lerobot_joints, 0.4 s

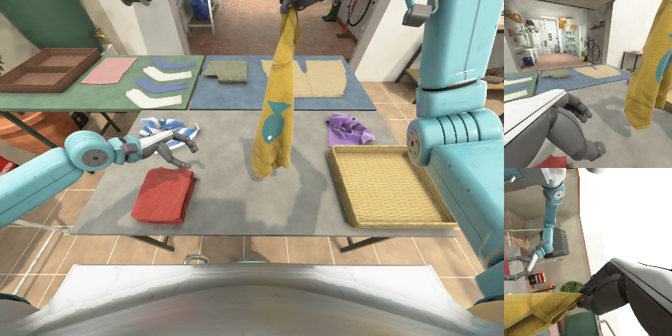R joints 74 22 -21 90 99 -79 -60, 507 -60 1353, 46 61 -65, -37 79 48, 0, tips 15 37 125, 22 48 125, 5 48 126. L joints 23 65 -33 121 70 -40 48, 431 191 1023, -7 -66 -75, -100 9 1, 50, tips 15 -15 124, 21 -79 125, 4 -80 125. Torso joints 389. Base. Head 0 56. Camera 114 0 1433, 56 0 -83, 0 -100 0
{"right_j1.pos": 73.6, "right_j2.pos": 21.6, "right_j3.pos": -20.5, "right_j4.pos": 90.4, "right_j5.pos": 99.0, "right_j6.pos": -79.1, "right_j7.pos": -60.2, "right_grip.pos": 0, "right_thumb_x.pos": 15.0, "right_thumb_y.pos": 37.2, "right_thumb_z.pos": 124.8, "right_index_x.pos": 21.9, "right_index_y.pos": 48.3, "right_index_z.pos": 125.1, "right_middle_x.pos": 4.7, "right_middle_y.pos": 48.3, "right_middle_z.pos": 125.6, "left_j1.pos": 23.3, "left_j2.pos": 64.6, "left_j3.pos": -33.3, "left_j4.pos": 120.9, "left_j5.pos": 69.6, "left_j6.pos": -39.8, "left_j7.pos": 48.2, "left_grip.pos": 52, "left_thumb_x.pos": 15.2, "left_thumb_y.pos": -14.8, "left_thumb_z.pos": 124.3, "left_index_x.pos": 21.0, "left_index_y.pos": -79.0, "left_index_z.pos": 125.4, "left_middle_x.pos": 4.3, "left_middle_y.pos": -79.7, "left_middle_z.pos": 125.4, "t1.pos": 388.8, "forward.pos": 0.0, "left.pos": 0.0, "turn_left.pos": 0.0, "pan.pos": 0.1, "tilt.pos": 56.1}

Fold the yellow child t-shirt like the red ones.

{"right_j1.pos": 73.2, "right_j2.pos": 18.5, "right_j3.pos": -17.7, "right_j4.pos": 84.3, "right_j5.pos": 107.3, "right_j6.pos": -84.9, "right_j7.pos": -74.7, "right_grip.pos": 0, "right_thumb_x.pos": 20.0, "right_thumb_y.pos": 76.5, "right_thumb_z.pos": 104.0, "right_index_x.pos": 17.0, "right_index_y.pos": 22.3, "right_index_z.pos": 110.5, "right_middle_x.pos": 5.1, "right_middle_y.pos": 35.3, "right_middle_z.pos": 117.8, "left_j1.pos": 23.0, "left_j2.pos": 63.5, "left_j3.pos": -33.0, "left_j4.pos": 115.6, "left_j5.pos": 82.6, "left_j6.pos": -36.0, "left_j7.pos": 37.7, "left_grip.pos": 52, "left_thumb_x.pos": 15.3, "left_thumb_y.pos": -14.5, "left_thumb_z.pos": 124.3, "left_index_x.pos": 21.0, "left_index_y.pos": -78.9, "left_index_z.pos": 125.5, "left_middle_x.pos": 4.2, "left_middle_y.pos": -78.9, "left_middle_z.pos": 125.4, "t1.pos": 388.8, "forward.pos": 0.0, "left.pos": 0.0, "turn_left.pos": 0.0, "pan.pos": 0.2, "tilt.pos": 56.0}
